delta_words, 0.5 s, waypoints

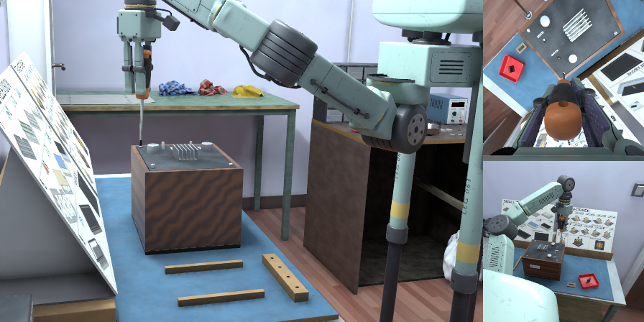R -204 137 1208, 0 100 -1, -38 0 -93, 29. Base. Camera 441, 1 24 97, 100 -4 0

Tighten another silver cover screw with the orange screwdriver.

R up 5 ccw 21 close 29 B500500500
